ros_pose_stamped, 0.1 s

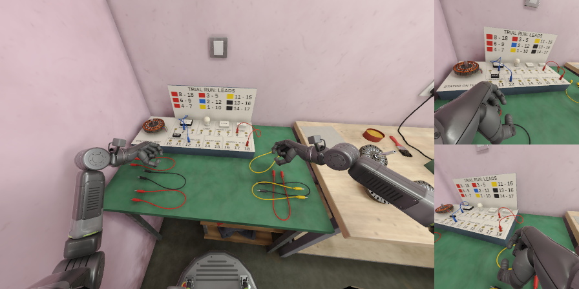R 462 -235 990, 3 67 -74, 100 -4 0, 12, tips 17 28 106, 17 66 108, 6 44 74, -10 40 66, -21 39 60. L 456 228 988, 3 -67 -74, -100 -3 -1, 11, tips 18 -28 107, 18 -65 108, 6 -43 74, -10 -40 66, -21 -39 60. Base. Head 0 45. Camera 73 -3 1457, 70 0 -71, 0 -100 0
right_pose: {position: {x: 0.4622, y: -0.2350, z: 0.9905}, orientation: {x: -0.673, y: -0.646, z: -0.259, w: 0.251}}
right_gripper: {position: 0.0122}
right_thumb: {thumb_x: 0.0174, thumb_y: 0.0277, thumb_z: 0.1064}
right_index: {index_x: 0.0173, index_y: 0.0661, index_z: 0.1079}
right_middle: {middle_x: 0.0063, middle_y: 0.0437, middle_z: 0.0741}
right_ring: {ring_x: -0.0099, ring_y: 0.0400, ring_z: 0.0661}
right_little: {little_x: -0.0214, little_y: 0.0391, little_z: 0.0596}
left_pose: {position: {x: 0.4558, y: 0.2282, z: 0.9883}, orientation: {x: 0.669, y: -0.649, z: 0.262, w: 0.249}}
left_gripper: {position: 0.0113}
left_thumb: {thumb_x: 0.0176, thumb_y: -0.0281, thumb_z: 0.1066}
left_index: {index_x: 0.0176, index_y: -0.0655, index_z: 0.1076}
left_middle: {middle_x: 0.0063, middle_y: -0.0433, middle_z: 0.0744}
left_ring: {ring_x: -0.0098, ring_y: -0.0401, ring_z: 0.0660}
left_little: {little_x: -0.0214, little_y: -0.0389, little_z: 0.0596}
base: {forward: 0.0000, left: 0.0000, turn_left: 0.000}
head: {pan: -0.001, tilt: 0.784}

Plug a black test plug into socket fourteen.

right_pose: {position: {x: 0.4626, y: -0.2347, z: 0.9904}, orientation: {x: -0.673, y: -0.646, z: -0.259, w: 0.250}}
right_gripper: {position: 0.0125}
right_thumb: {thumb_x: 0.0173, thumb_y: 0.0269, thumb_z: 0.1070}
right_index: {index_x: 0.0170, index_y: 0.0661, index_z: 0.1080}
right_middle: {middle_x: 0.0063, middle_y: 0.0437, middle_z: 0.0739}
right_ring: {ring_x: -0.0099, ring_y: 0.0400, ring_z: 0.0659}
right_little: {little_x: -0.0210, little_y: 0.0391, little_z: 0.0595}
left_pose: {position: {x: 0.4563, y: 0.2285, z: 0.9880}, orientation: {x: 0.669, y: -0.649, z: 0.262, w: 0.250}}
left_gripper: {position: 0.0109}
left_thumb: {thumb_x: 0.0180, thumb_y: -0.0275, thumb_z: 0.1061}
left_index: {index_x: 0.0174, index_y: -0.0653, index_z: 0.1077}
left_middle: {middle_x: 0.0063, middle_y: -0.0434, middle_z: 0.0747}
left_ring: {ring_x: -0.0099, ring_y: -0.0401, ring_z: 0.0660}
left_little: {little_x: -0.0205, little_y: -0.0389, little_z: 0.0597}
base: {forward: 0.0005, left: -0.0292, turn_left: 0.092}
head: {pan: -0.002, tilt: 0.784}
